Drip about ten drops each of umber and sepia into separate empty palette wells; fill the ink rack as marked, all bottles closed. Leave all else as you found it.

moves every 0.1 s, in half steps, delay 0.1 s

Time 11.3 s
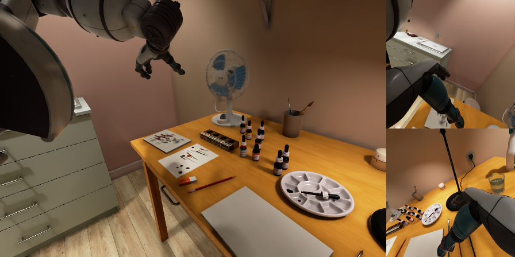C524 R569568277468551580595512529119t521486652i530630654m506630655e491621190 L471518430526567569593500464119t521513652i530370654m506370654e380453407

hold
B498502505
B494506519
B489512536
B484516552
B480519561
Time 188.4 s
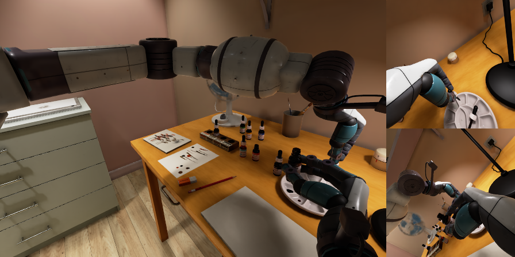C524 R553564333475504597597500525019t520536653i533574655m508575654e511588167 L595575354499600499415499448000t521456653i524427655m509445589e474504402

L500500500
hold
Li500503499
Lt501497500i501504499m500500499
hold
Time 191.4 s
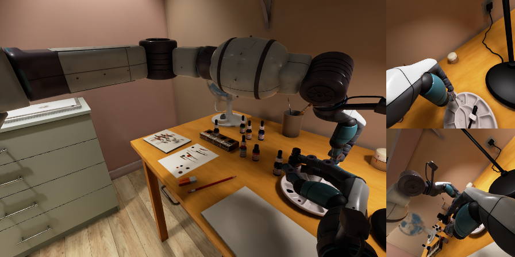C524 R553564333475504597597500525019t520536653i533574655m508575654e511588167 L595575354500600499415499448000t522454653i524430654m509444580e474505402

hold
hold
hold
hold
hold
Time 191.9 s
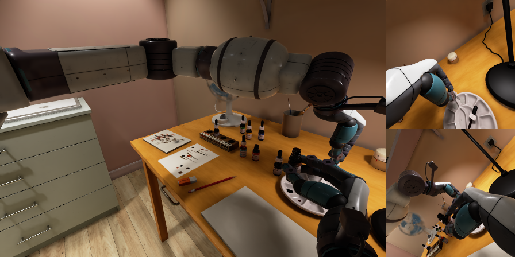C524 R553564333475504597597500525019t520536653i533574655m508575654e511588167 L595575354500600499415499448000t522454653i524430654m509444579e474505402

hold
Lt501488496i502512496m500500499
Li502513496
hold
hold
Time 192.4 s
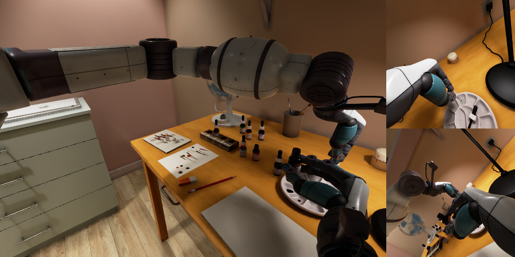C524 R553564333475504597597500525019t520536653i533574655m508575654e511588167 L595575354500600499415499448000t521454653i524430655m509444578e474505402

hold
hold
hold
hold
hold
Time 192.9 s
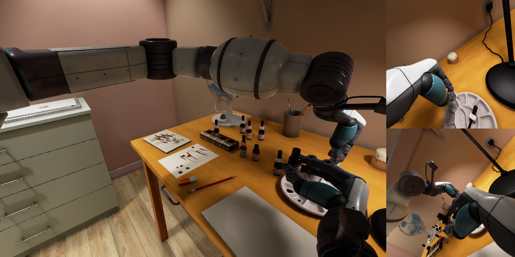C524 R553564333475504597597500525019t520536653i533574655m508575654e511588167 L595575354500600499415499448000t521454653i524430655m509444578e474505402

hold
hold
Lt502487496i502514495
hold
hold
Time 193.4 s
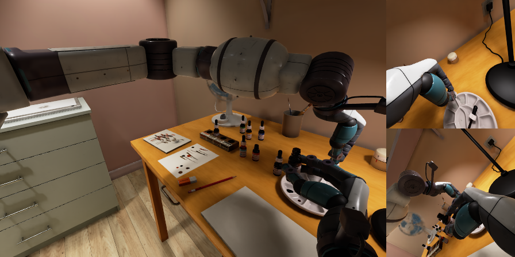C524 R553564333475504597597500525019t520536653i533574655m508575654e511588167 L595575354500600499415499448000t522454653i524430655m509444578e474505402

hold
hold
hold
hold
hold
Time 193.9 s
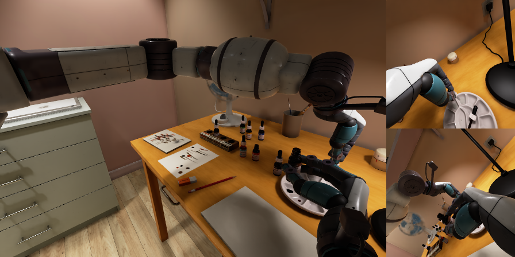C524 R553564333475504597597500525019t520536653i533574655m508575654e511588167 L595575354500600499415499448000t522454653i524430655m509444578e474505402

hold
hold
hold
L500492500
L500482500t502489497i502512496
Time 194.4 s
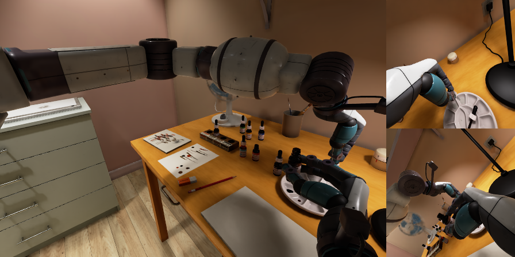C524 R553564333475504597597500525019t520536653i533574655m508575654e511588167 L595575354500600499415499448000t522454653i524430655m509444578e474505402

L496464498500498500500i502511496e497474501
L490450497500492500500t502490497e497466501
L478436490500482500500i502510496e498462499
L464430483499472502500t501490497e500460496
L448426474501458503500e504450488
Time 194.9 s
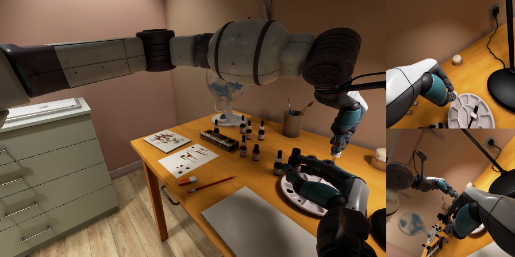C524 R553564333475504597597501525019t520536653i533574655m508575654e511589167 L593565353500600499418500442000t522454653i525430655m509444578e473499402

R500500500 L435428465501446503500i501510497e510450481
L424426459501436503500e521450470
L417424455503430504500e523444462
L417426455502430505500e521418452
L423426458502434505500e511388447
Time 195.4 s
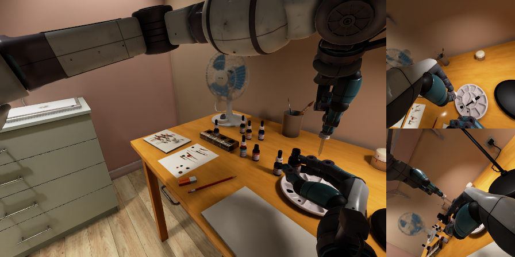C524 R553564333475504597597500525019t520536653i533574655m508575654e512589167 L573543343502600498463499407000t522454653i524430655m509444578e475486397

L427438463502440505500e503384445
L434450467502446505500e499400447
L448468474500456504500e497422455
L463486480500468504500e498442462
L479500489500480504500e499462472
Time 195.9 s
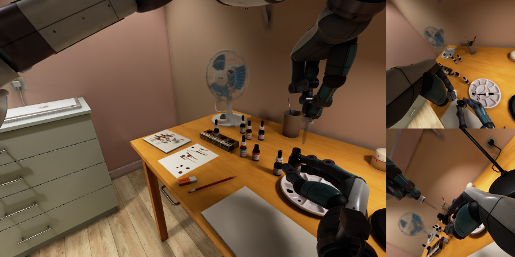C524 R553564333475504597597500525019t520536653i533574655m508575654e511588167 L556530335502600499510499401000t522454653i524430655m509444578e475459385

L491506495e501478482
L498506499e500490491
hold
hold
L500500500
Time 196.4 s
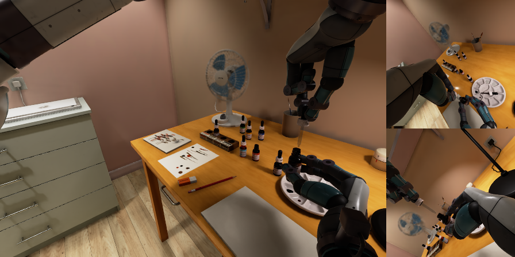C524 R553564333475504597597500525019t520536653i533574655m508575654e512589167 L554531334500600499516499401000t522454653i524430655m509444578e475454381

hold
L499504502
L500506504
L502508505
L502508505
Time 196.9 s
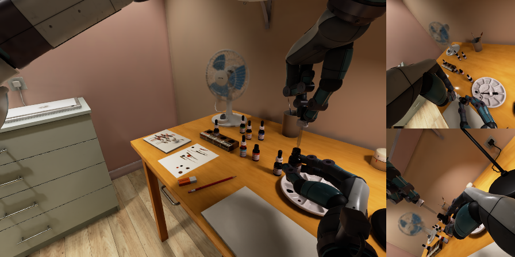C524 R553564333475504597597500525019t520536653i533574655m508575654e512588167 L554532335500600499516499401000t522454653i524430655m509444578e475454382

L500510504
L499512502500498500500
L500520500500494500500
L501528498500486500500
L500538500500476500500
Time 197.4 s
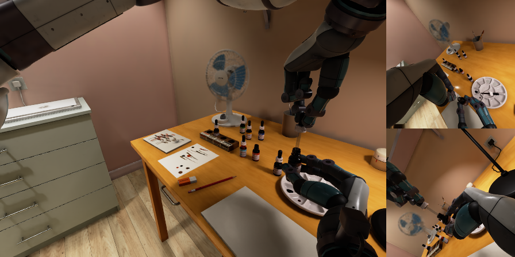C524 R553564333475504597597500525019t520536653i533574655m508575654e512588167 L554536335500600499519499402000t522454653i524430655m509444578e476456382

L498542499500468500500e520508479
L499538497499472502500e516496475
L499524497500480500500e511490476
L498512499500490500500e506492485
L500502500500496500500e503498495
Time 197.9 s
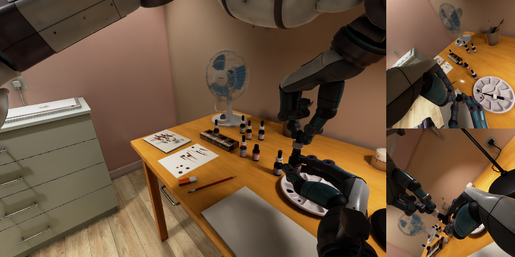C524 R553564333475504597597500525019t520536653i533574655m508575654e512589167 L554545335500600499541499409000t522454653i524430655m509444578e480458378

hold
hold
L500504500500506500500t502491498i502510497
L499506497500514500500t501492498i501509497
L499510497500522500500t501493498i501508497
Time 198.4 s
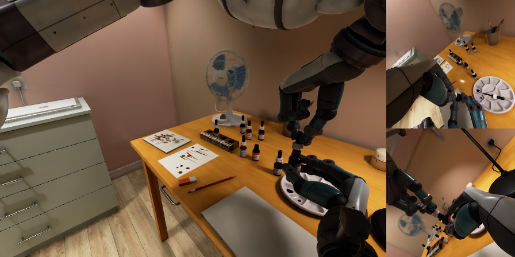C524 R553564333475504597597500525019t520536653i533574655m508575654e512588167 L554546335500600499539499408000t522455653i525430655m509444578e480458377

L501512498500532500500
L499512497501548498500e483492518
L499510497499562497500t501493498i501507498e472484526
L497508496499576497500e460484540
L497506496499586497500e455516567
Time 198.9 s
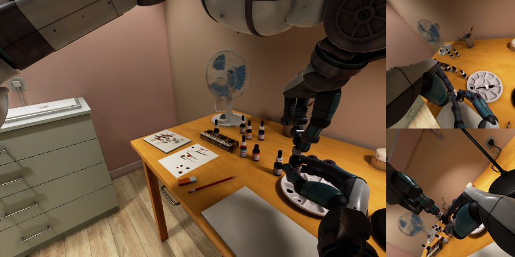C524 R554564333475504597597501525019t520536653i533574655m508575654e512588167 L554548334500600499504499400000t522455653i524430655m509444578e477456381

L496504498499590497500e448536583
L496506500499592497500
L496504500497594496500e429524580
L494504499496594498500e424522577
L496504500496594498500
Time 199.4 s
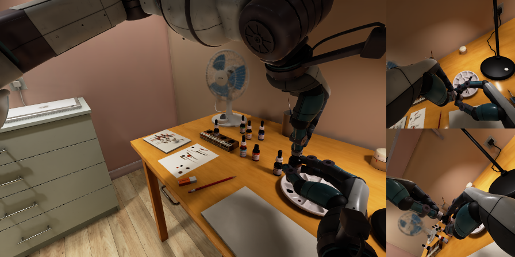C524 R553564333475504597597501525019t519536653i533574655m508575654e511588167 L553549333500600500423500437000t522455653i524429655m509444578e462461400

L496506503496594498500e425538571
L498506504496588498500
L498504504496580498500t500494498e448534545
L499504502496572498500
L499504502496566500500
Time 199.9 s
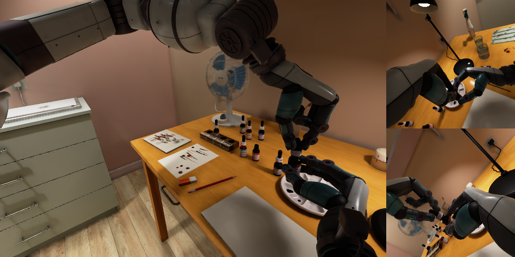C524 R553564333475504597597500525019t519535653i533574655m508575654e511589167 L553549333500600501401500512000t522455653i524429655m509444578e446468415

L499504502496562500500e487540520
L501504503496560500500
Rt507535488m500483493 L501504503497562501500
L501504503497562501500
L501504503497564501500e526570503
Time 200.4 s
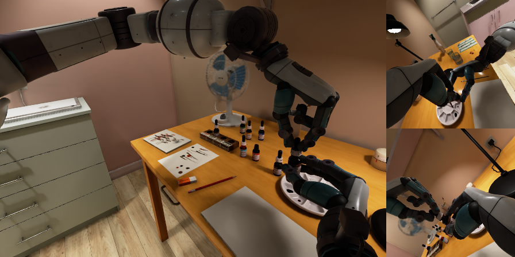C524 R553564333475504597597500525019t519535653i533573655m509575654e511588167 L552549334501600500424500565000t522455653i524429655m509444578e443480420

L501504503499570502500
L502504501499576502500e548564483
L503504499499584502500
L504504502499590502500e576550457
L504504502499594502500e581534446
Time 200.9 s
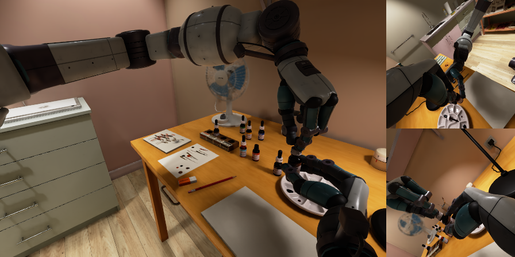C524 R553564333475505597597500525019t520535653i533574655m510575655e511588167 L553549334502600500484501599000t522455653i524429655m509444578e452497418

L504502502499596502500
L503502499501596503500e584500429
L503504499504594502500e581482426
L503500499504588502500e567480431
L501502498502578501500
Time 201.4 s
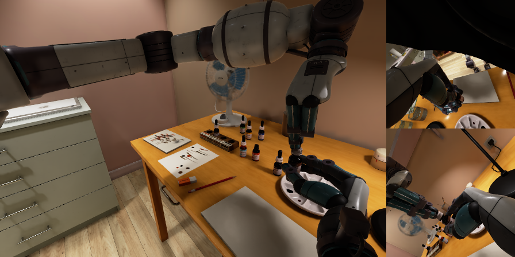C524 R553564333475504597597501525019t521535653i533574655m510574654e511588167 L553549335501600498565500576000t522454653i524429655m509444578e473500403

L500502500502560501500e541480454
L500502500504540502500e525460466
L500500500504520502500
hold
hold
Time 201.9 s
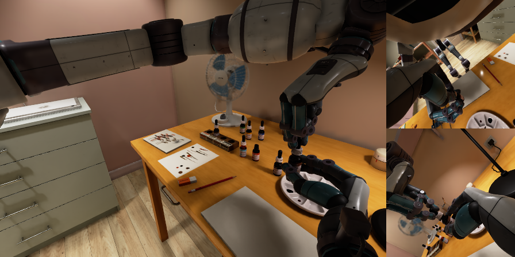C524 R553564333475504597597500525019t521535653i533574655m510574654e511588167 L553549335501600499590500545000t522454653i524429655m509444578e481495393

hold
L500502500502494501500t499496499i501506498
L501502498500492500500t500498499i501502499
L500502500500494500500t500501500i500499500
hold
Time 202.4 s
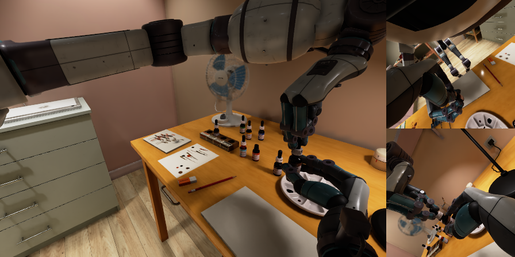C524 R553564333475504597597501525019t521535653i533574655m510574654e511588167 L554549335501600499588500547000t522455653i524428655m509444578e481495393

Lt500501500
L500502500499496502500t500501500i500500499
L500500500499486502500t500503500i499498500
L500500500500474500500t500507500i499493500m500500502e487496516
L500502500500452500500t500510500i498489500m500504505
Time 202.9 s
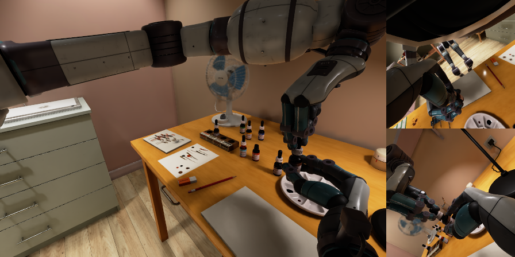C524 R553564333475504597597501525019t521535653i533574655m510574655e511588167 L554549335500600499584501554002t522457653i524426655m509444578e480495394

L500502500499430502500t500509500i499490499m500500507e456498547
L500502500499414502500i500495500m500502507
L498502499499404502500i500499500m499500508e424496570
Ri498484494m497483492 L498504499497400501500m499500507
L498502499498400499500m500500503e412478566
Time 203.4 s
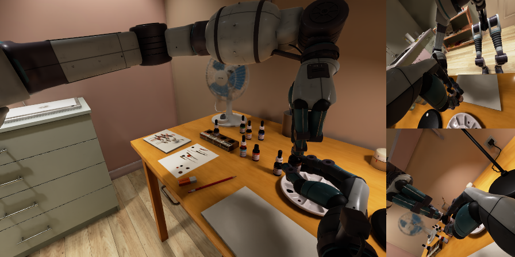C524 R553564333474504597597500526019t521535653i533574655m510574655e511588167 L554551334499600501528500596015t522467653i523416655m509447589e468494406

L498504499498402499500m500499502e416458555
L499504497496406498500m500499502
L499504497496414498500e437434525
L498504499498422499500
L498502499498430499500
